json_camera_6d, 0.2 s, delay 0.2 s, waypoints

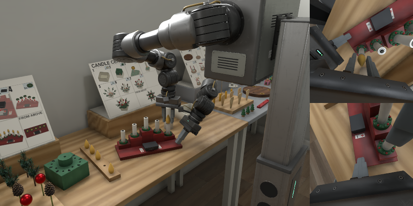R 112 182 1253, -57 82 9, -33 -33 88, 0. L 64 82 1276, 1 93 36, -92 -13 36, 29. Base. Camera 1432, -2 -93 -36
{"right": {"position": [0.112, 0.182, 1.253], "rotation": [-0.752, -0.474, -0.459, -0.332, -0.330, 0.884], "gripper": 0.000}, "left": {"position": [0.064, 0.082, 1.276], "rotation": [-0.381, 0.337, -0.861, -0.924, -0.127, 0.360], "gripper": 0.029}, "base": [0.000, 0.000, 0.000]}

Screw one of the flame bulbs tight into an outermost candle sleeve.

{"right": {"position": [0.112, 0.185, 1.255], "rotation": [-0.755, -0.468, -0.459, -0.332, -0.330, 0.884], "gripper": 0.000}, "left": {"position": [0.064, 0.081, 1.277], "rotation": [0.074, 0.356, -0.932, -0.997, 0.037, -0.065], "gripper": 0.002}, "base": [0.000, 0.000, 0.000]}
